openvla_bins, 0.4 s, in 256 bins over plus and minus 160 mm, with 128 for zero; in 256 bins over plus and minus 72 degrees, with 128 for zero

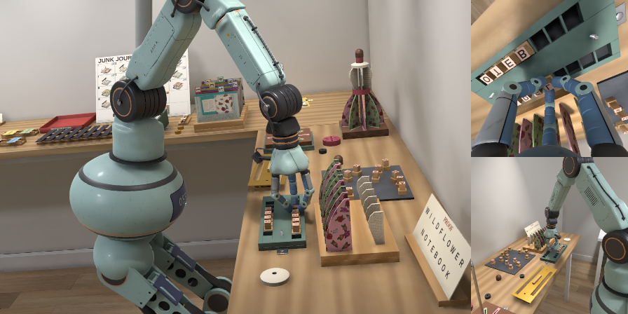R 141 114 1404, 16 94 30, 90 -26 34, 11, tips 0 -14 147, 11 6 146, -12 8 147. Base. Camera 604, -11 -94 -31

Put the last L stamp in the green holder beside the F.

128 128 128 128 128 128 60 128 111 130 136 133 127 114 140 132 128 128 128
